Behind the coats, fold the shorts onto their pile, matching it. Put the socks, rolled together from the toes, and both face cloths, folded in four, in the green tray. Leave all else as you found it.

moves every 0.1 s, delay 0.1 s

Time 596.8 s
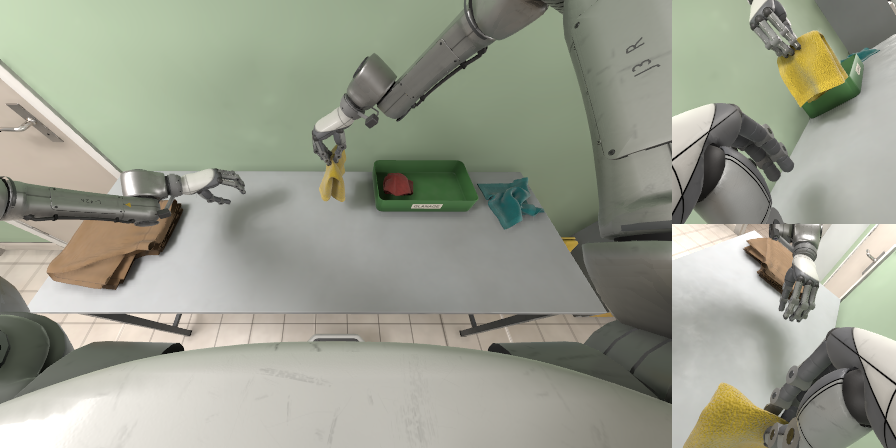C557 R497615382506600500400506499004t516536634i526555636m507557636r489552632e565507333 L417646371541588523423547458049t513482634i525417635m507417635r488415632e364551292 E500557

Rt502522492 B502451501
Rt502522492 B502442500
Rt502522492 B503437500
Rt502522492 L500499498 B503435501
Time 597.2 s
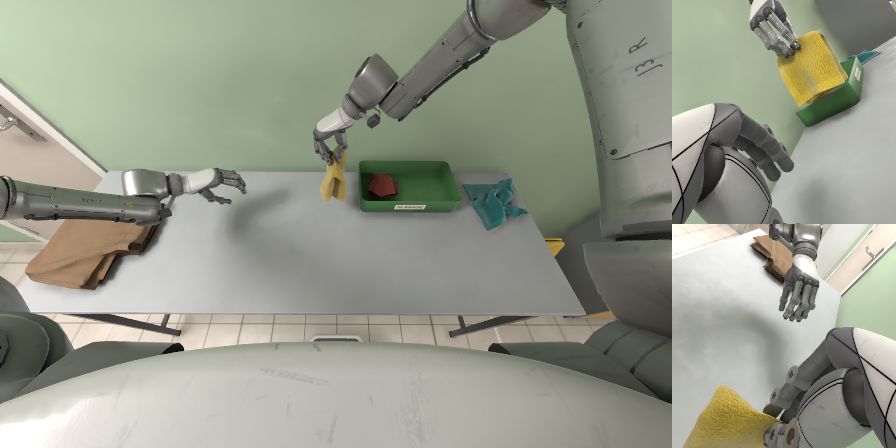C557 R497615382505600500400505499004t516536634i526555636m507557636r489552632e565508333 L417645371541588523422547458049t513482634i525417635m507417635r488415632e364551292 E500557

Rt502522492 B503439501
Rt502522492 B502446500
Rt502522492 B502456500
Rt502522492 B501468500
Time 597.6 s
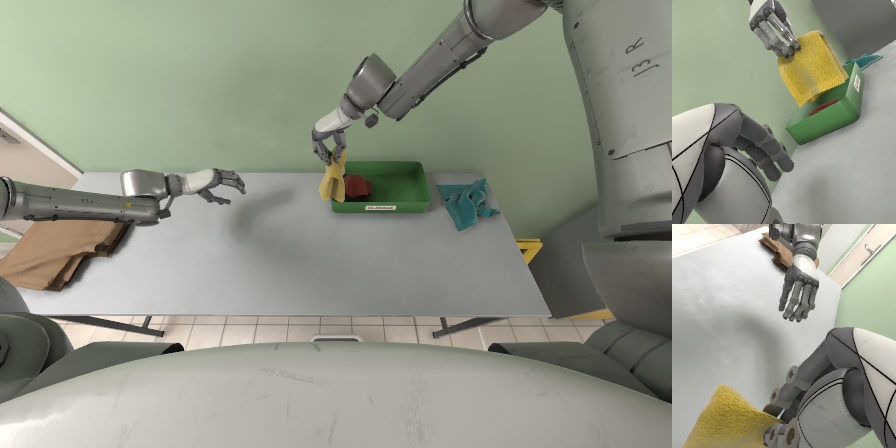C557 R496615382505600500400505499004t516536634i526555636m507557636r489552632e562508333 L415645371541589523422547458049t513482634i525417635m507417635r488415632e361551291 E500557

Rt502522492 B501483500
Rt502522492
Rt502522492
Rt502522492
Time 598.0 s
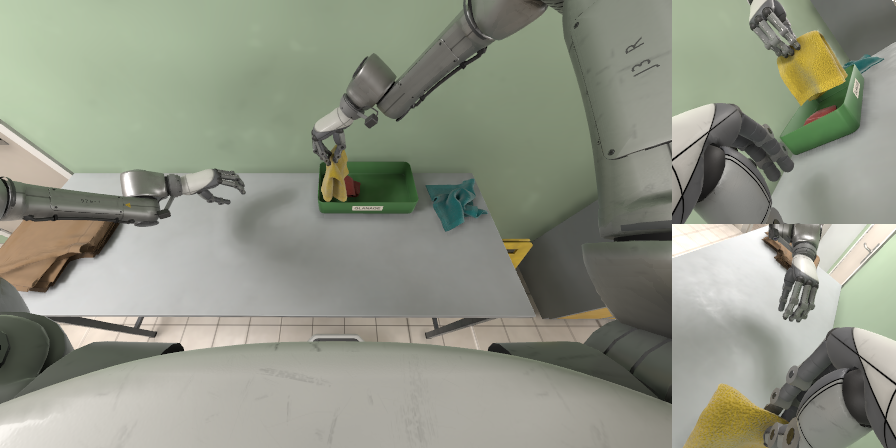C557 R496615382505600500400505499004t516536634i526555636m507557636r489552632e560508333 L415645371540589523422546458049t513482634i525417635m507417635r488415632e359551292 E500557

Rt502522492
Rt502522492
Rt502522492
Rt502522492
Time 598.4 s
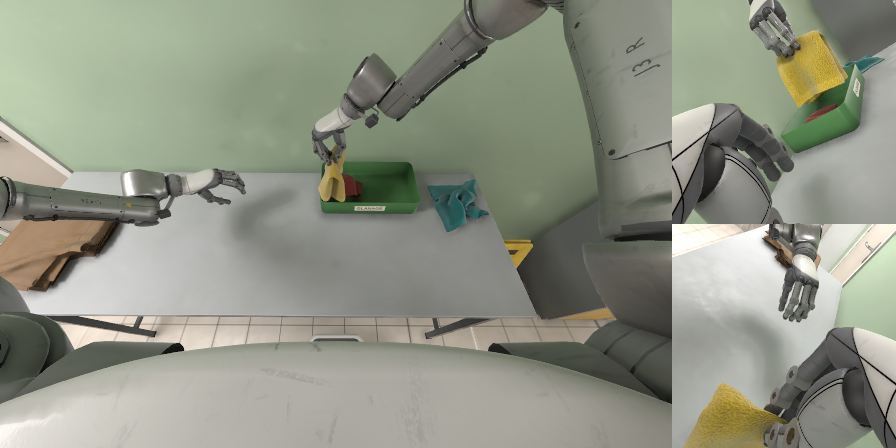C557 R496615382505600500400505499004t516536634i526555636m507557636r489552632e561507333 L416645371541588523422547458049t513482634i525417635m507417635r488415632e361551292 E500557

Rt502522492
Rt502522492
Rt502522492
Rt502522492
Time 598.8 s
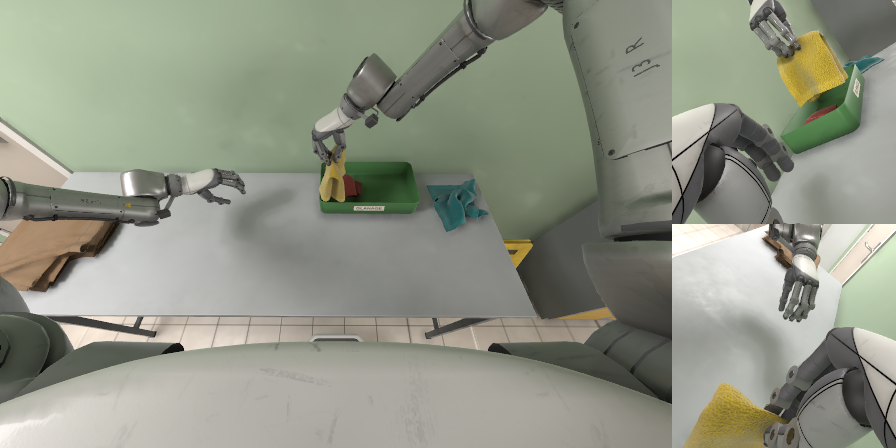C557 R496615382505600500400505499004t516536634i526555636m507557636r489552632e561508333 L416645371541588523422547458049t513482634i525417635m507417635r488415632e361551292 E500557

Rt502522492
Rt502522492
Rt502522492
Rt502522492
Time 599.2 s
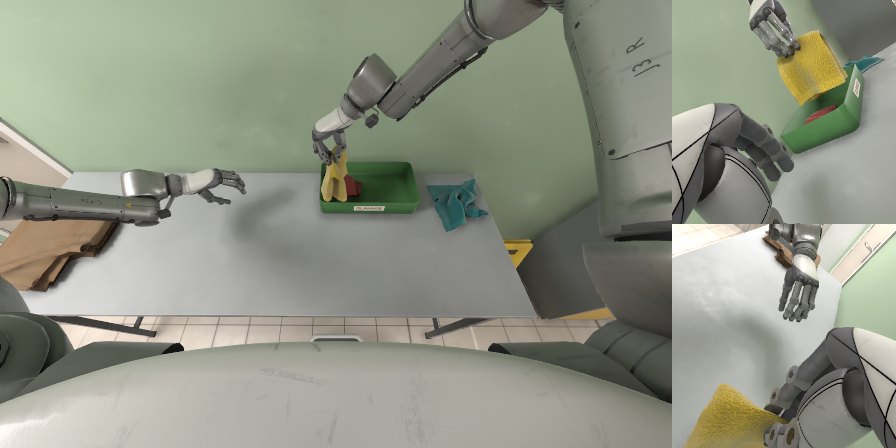C557 R496615382505600500400505499004t516536634i526555636m507557636r489552632e561508333 L416645371541588523422547458049t513482634i525417635m507417635r488415632e360551292 E500557

Rt502522492
Rt502522492
Rt502522492
Rt502522492
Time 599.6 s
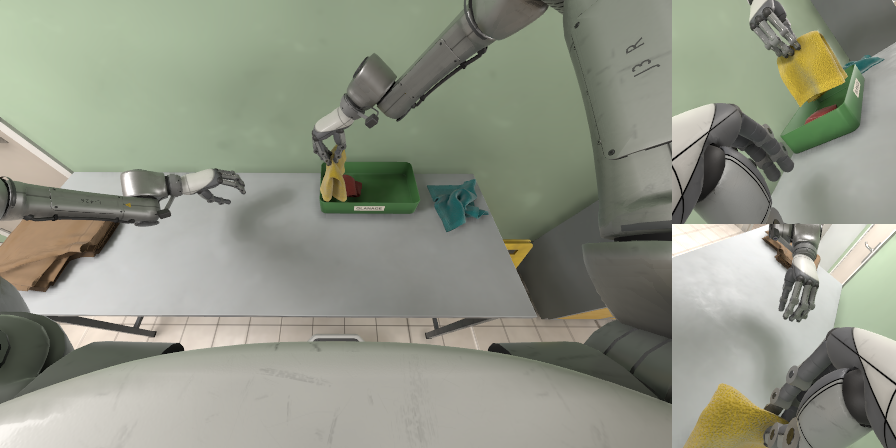C557 R496615382505600500400505499004t516536634i526555636m507557636r489552632e561508333 L416645371541588523422547458049t513482634i525417635m507417635r488415632e361551292 E500557

Rt502522492
Rt502522492
Rt502522492
Rt502522492
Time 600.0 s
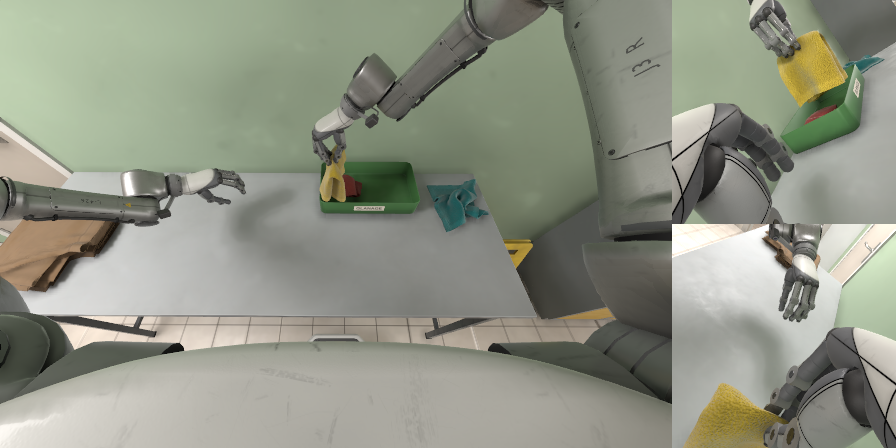C557 R496615382505600500400505499004t516536634i526555636m507557636r489552632e561508333 L416645371541588523422547458049t513482634i525417635m507417635r488415632e361551292 E500557

Rt502522492
Rt502522492
Rt502522492
Rt502522492
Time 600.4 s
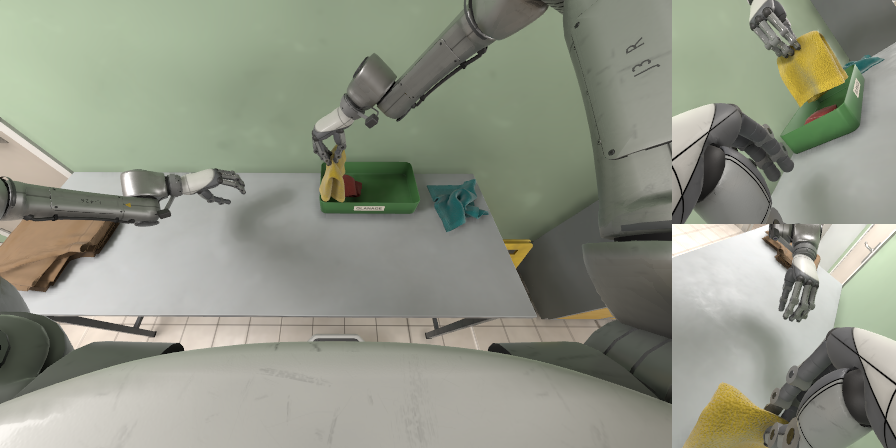C557 R496615382505600500400505499004t516536634i526555636m507557636r489552632e561508333 L416645371541588523422547458049t513482634i525417635m507417635r488415632e361551292 E500557

Rt502522492
Rt502522492
Rt502522492
Rt502522492
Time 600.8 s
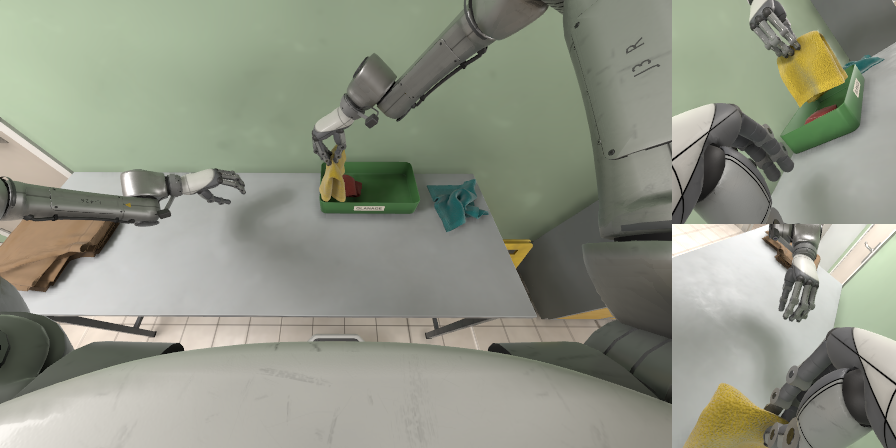C557 R496615382505600500400505499004t516536634i526555636m507557636r489552632e561508333 L416645371541588523422547458049t513482634i525417635m507417635r488415632e361551292 E500557

Rt502522492
Rt502522492
Rt502522492
Rt502522492
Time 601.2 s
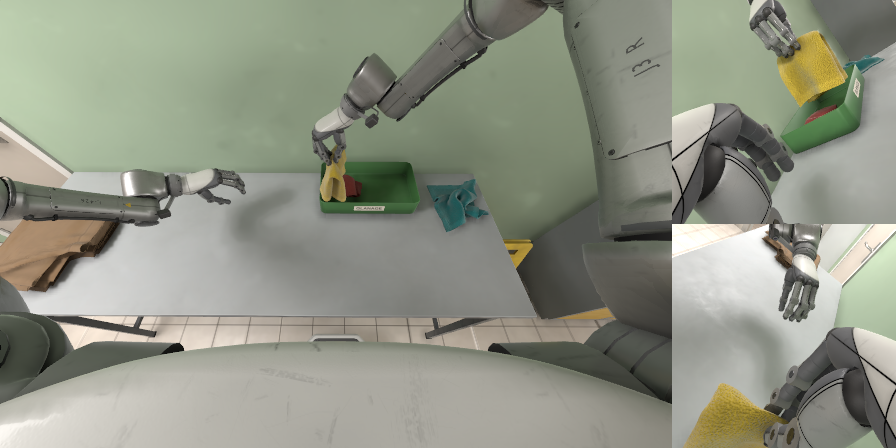C557 R496615382505600500400505499004t516536634i526555636m507557636r489552632e561508333 L416645371541588523422547458049t513482634i525417635m507417635r488415632e361551292 E500557

Rt502522492
Rt502522492
Rt502522492
Rt502522492
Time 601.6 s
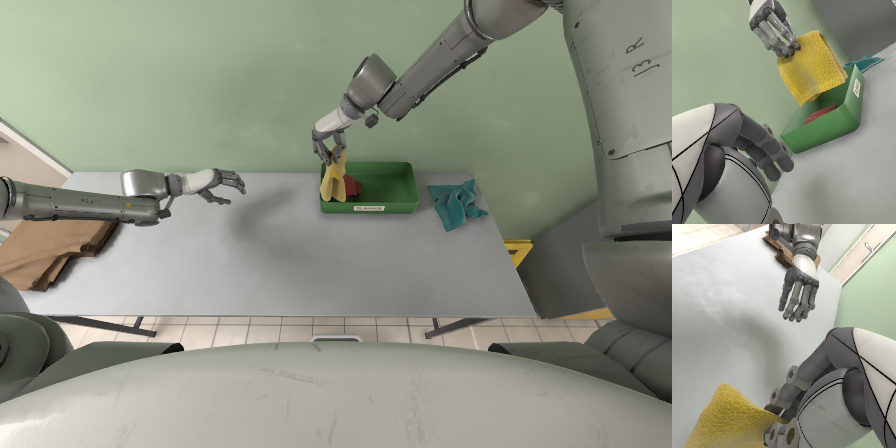C557 R496615382505600500400505499004t516536634i526555636m507557636r489552632e561508333 L416645371541588523422547458049t513482634i525417635m507417635r488415632e361551292 E500557

Rt502522492
Rt502522492
Rt502522492
Rt502522492
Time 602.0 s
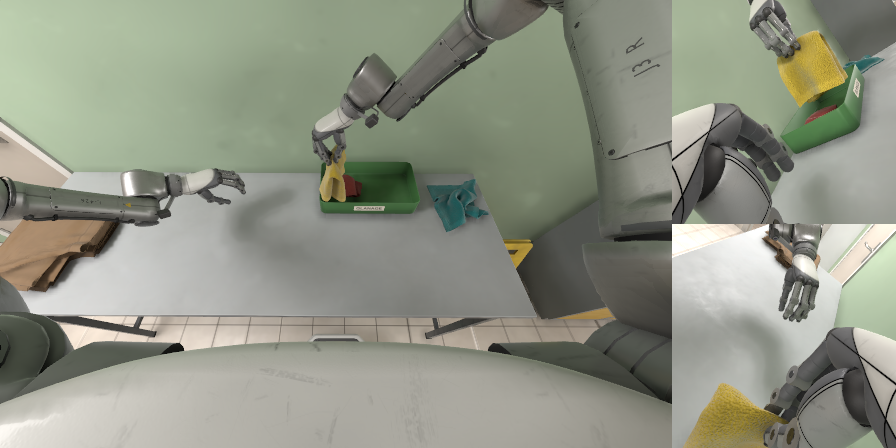C557 R496615382505600500400505499004t516536634i526555636m507557636r489552632e561508333 L416645371541588523422547458049t513482634i525417635m507417635r488415632e361551292 E500557

Rt502522492
Rt502522492
Rt502522492
R505499500t502522492
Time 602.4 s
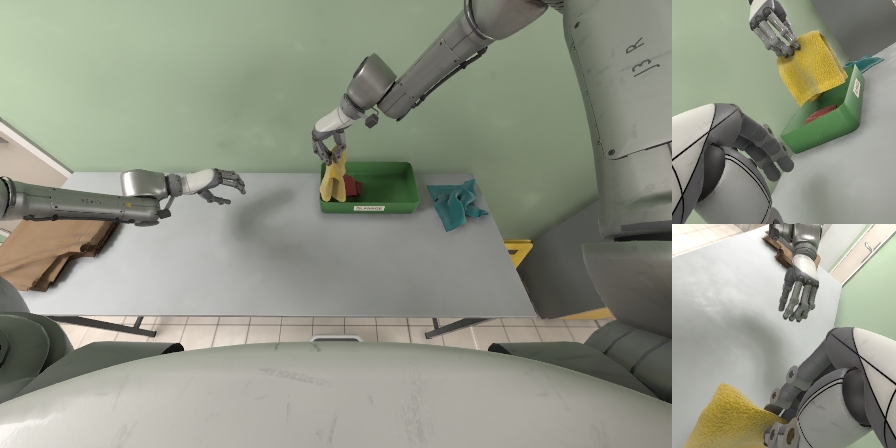C557 R496615382505600500400505499004t516536634i526555636m507557636r489552632e561508333 L416645371541588523422547458049t513482634i525417635m507417635r488415632e361551292 E500557

R509499501500500499500t502522492e504505502
R515499503t502522492e508506502
R520499505500500499500t502522492e513508502
R526500507500500498500t502522492e517510502
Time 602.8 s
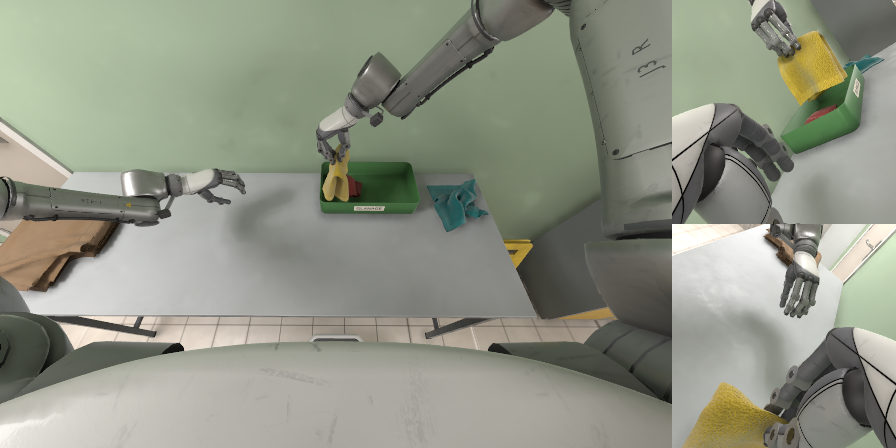C557 R500615383506600500400506499004t516536634i526555636m507557636r489552632e564508333 L416645371541588523422547458049t513482634i525417635m507417635r488415632e361551292 E500557

R530499508500500497500t502522492e520511502
R532499508500500497500t502522492e521512502
R533500508500500497500t502522492e521513502
R533500509500500497500t502522492e521514501
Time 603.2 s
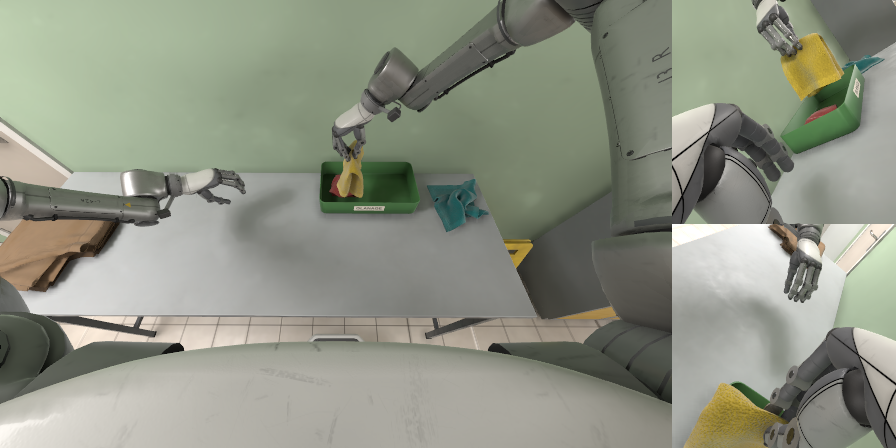C557 R514615387511599500401511499004t516536634i526555636m507557636r489552632e575512333 L416645371541588523422547458049t513482634i525417635m507417635r488415632e360551292 E500557

R532501508500500497500t502522492e520515501
R532501508500500497500t502522492e519515500
R532501507500500497500t502522492e519516500
R533501507500500497500t502522492e519516499
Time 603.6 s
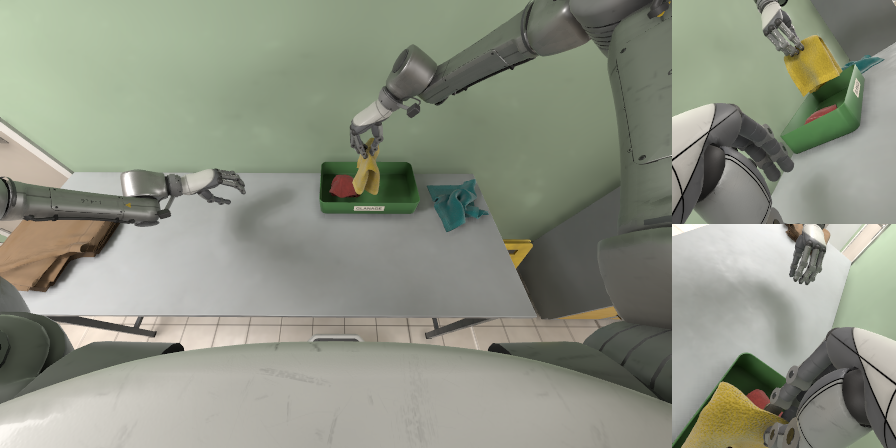C557 R527616391515599500401515499004t516536634i526555636m507557636r489552632e584517333 L416645371541588523422547458049t513482634i525417635m507417635r488415632e360551292 E500557

R532501507500500497500t502522492e518517499
R532502507500500497500t502522492e517520500
R532503507500500497500t502522492e517521499
R532506507500500497500t502522492e515524500
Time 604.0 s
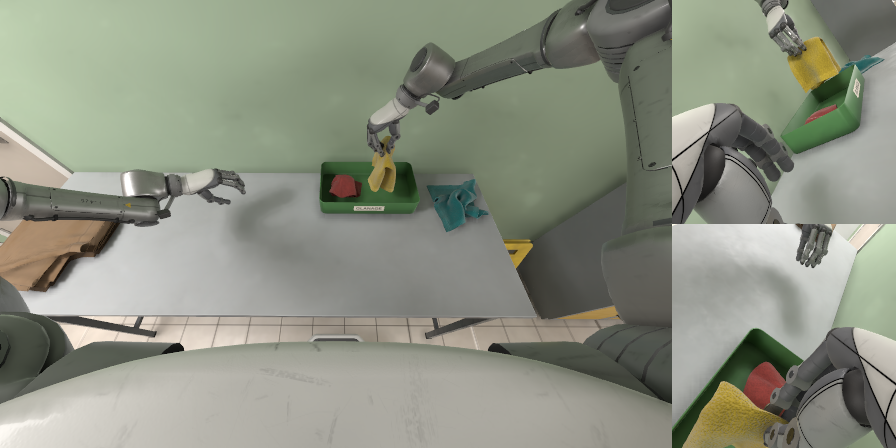C557 R540618395519598500402519499004t516536634i526554636m507557636r489552632e593523332 L416645371541588523422547458049t513482634i525417635m507417635r488415632e360551292 E500557

R532508507500500497500t502522492e513524500
R531511506500500496500t502522492e507520501
R529513505500500495500t502522492e501515502
R522519502500500495500t502522492e497516504
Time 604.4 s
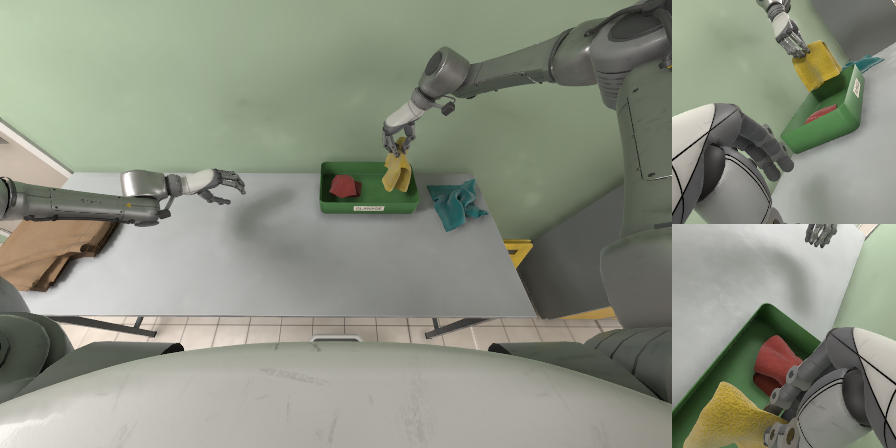C557 R551621398523597500403523499004t516536634i526554636m507557636r489552632e597529331 L416645371541588523422547458049t513482634i525417635m507417635r488415632e360551292 E500557

R515524500500500495500t502522492e495519505
R512529499500500495500t502522492e495524505
R511530499500500496500t502522492e496526504
R513524498t502522492m499492497e500524502
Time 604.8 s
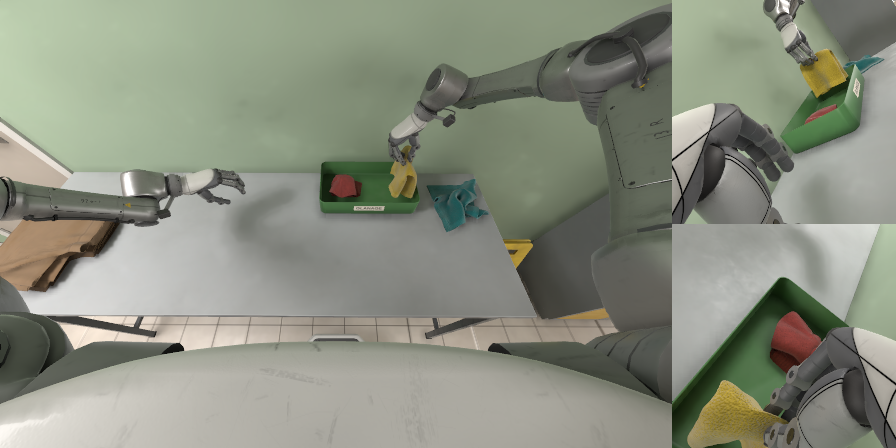C557 R559634398530595499405530499004t516536634i526554635m507557635r489552632e597538332 L416645371541588523422547458049t513482634i525417635m507417635r488415632e360551292 E500557

R516516498501500499500t502522492
R516508498t502522492
R513504498t502523492i496488495
R507501499t502523492
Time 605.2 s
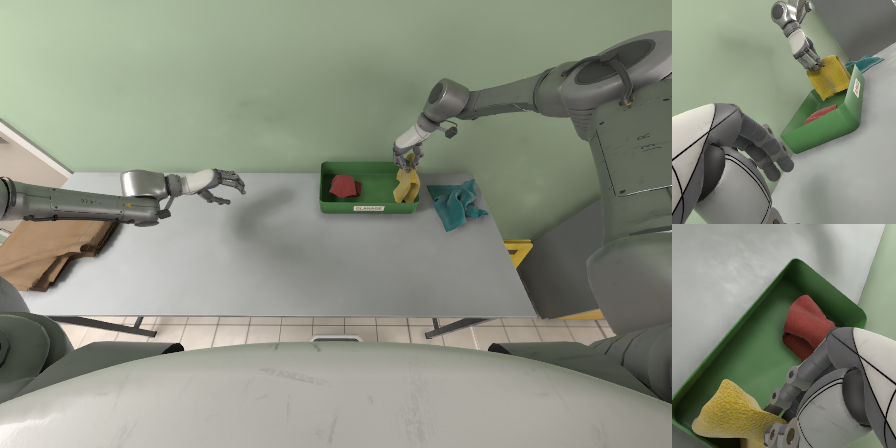C557 R564639398531595500405531499003t516536634i525554636m506556636r489552632e600542331 L416645371541588523422547458049t513482634i525417635m507417635r488415632e360551292 E500557

R503500499t502523492
Rt502523492i498487495
Rt502523492
Rt502523492
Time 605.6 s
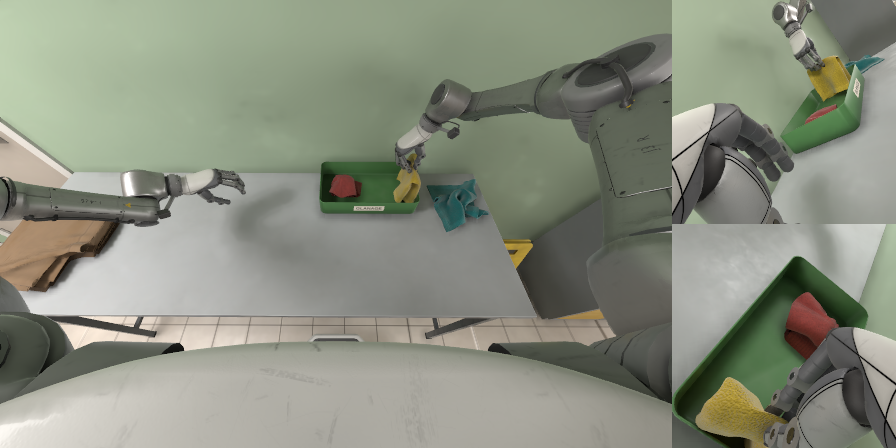C557 R565639398531595500405531499003t516536634i525554636m506556636r489552632e600542331 L416646371541588523422547458049t513482634i525417635m507417635r488415632e360551292 E500557

Rt503524492m500492496
Rt503524492
Rt503524492
Rt503524492i496488495m499491496
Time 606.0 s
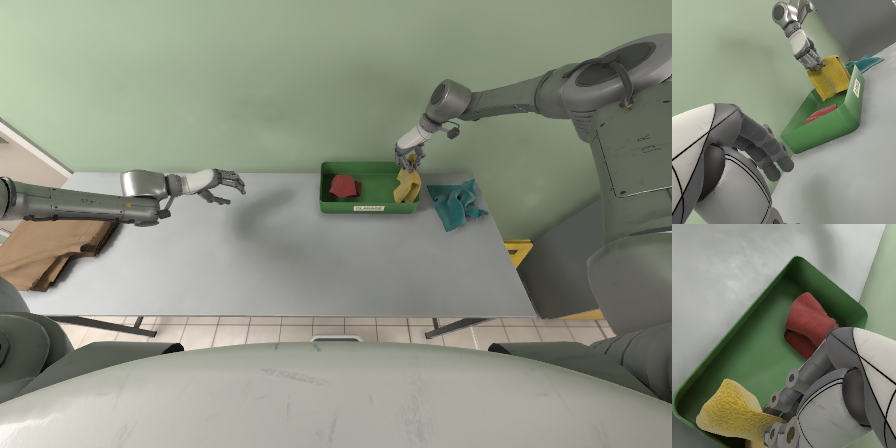C557 R565639398531595500405531499002t516536635i526553635m507556636r489552632e600542331 L416645371541588523422547458049t513482634i525417635m507417635r488415632e360551292 E500557

Rt503524492
R499501498t503524492
R497503498500500499500t503524492i495488495
R493504498t503524492
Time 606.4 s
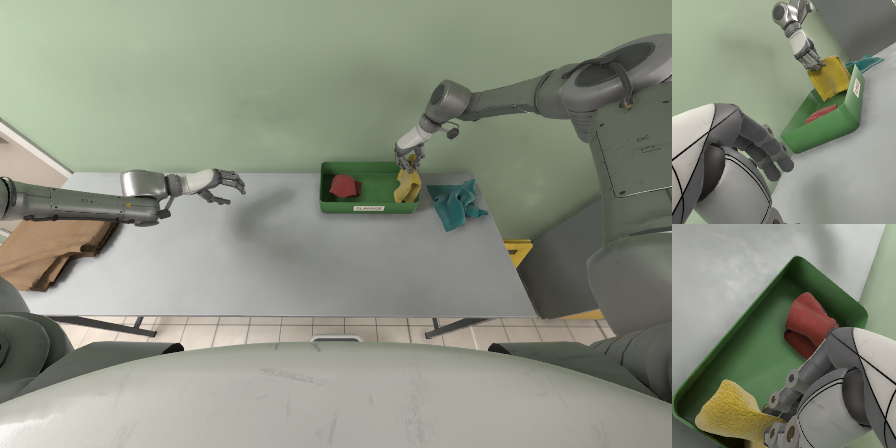C557 R564639398531595500405531499002t516536635i527552635m507556636r489552632e600542331 L416645371541588523422547458049t513482634i525417635m507417635r488415632e360551292 E500557

R490504499500500498500t503524492
R486504499500500498500t503524492
R483502499500500498500t503524492
R480501498501500498500t503524492m498490496
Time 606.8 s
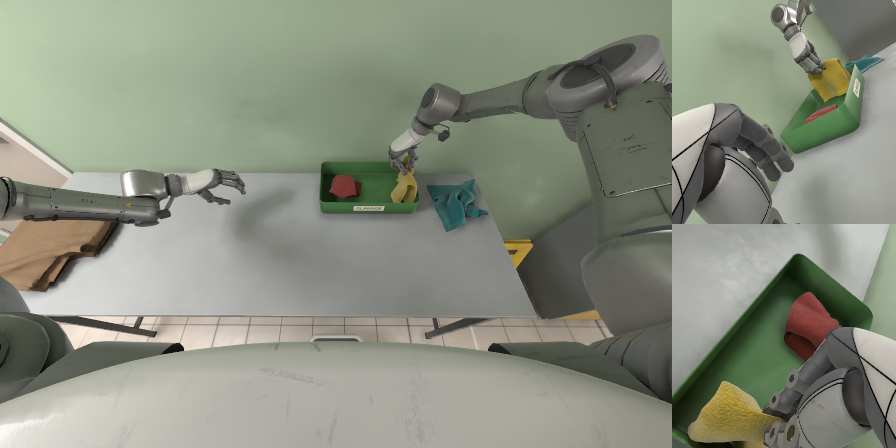C557 R559642398534594500406534499002t516536635i526553635m507556636r489552632e595543333 L416645371541588523422547458049t513482634i525417635m507417635r488415632e360551292 E500557

R480501498t503525492
R481503498500500499500t503525491
R482505499500500499500t503525491
R483508499500500499500t503525491
